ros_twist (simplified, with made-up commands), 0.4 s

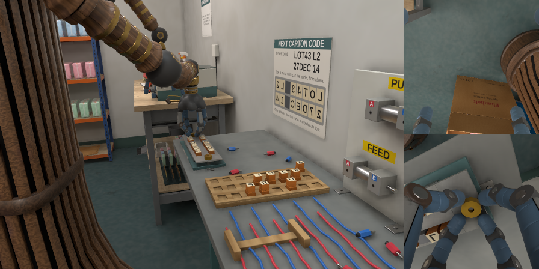R 363 471 874, 0 0 -100, 84 54 0, 33, tips 0 -26 179, 26 0 179, 0 27 179, -26 0 179. L 211 744 1023, 0 0 -100, 93 -38 0, 195, tips 0 110 179, 110 0 179, 0 -110 179, -110 0 179. Base. Camera 413 -862 1271, -1 96 -30, 100 -1 -5

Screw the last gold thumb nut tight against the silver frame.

right_twist: {linear: {x: 0.000, y: 0.002, z: -0.001}, angular: {x: 0.01, y: -0.01, z: 1.86}}
right_gripper: {position: 0.033}
right_thumb: {thumb_x: 0.000, thumb_y: 0.000, thumb_z: 0.000}
right_index: {index_x: 0.000, index_y: 0.000, index_z: 0.000}
right_middle: {middle_x: 0.000, middle_y: 0.000, middle_z: 0.000}
right_ring: {ring_x: 0.000, ring_y: 0.000, ring_z: 0.000}
left_twist: {linear: {x: 0.000, y: 0.000, z: 0.000}, angular: {x: 0.00, y: 0.00, z: 0.00}}
left_gripper: {position: 0.195}
left_thumb: {thumb_x: 0.000, thumb_y: 0.000, thumb_z: 0.000}
left_index: {index_x: 0.000, index_y: 0.000, index_z: 0.000}
left_middle: {middle_x: 0.000, middle_y: 0.000, middle_z: 0.000}
left_ring: {ring_x: 0.000, ring_y: 0.000, ring_z: 0.000}
cmd_vel: {linear: {x: 0.000, y: 0.000}, angular: {z: 0.000}}
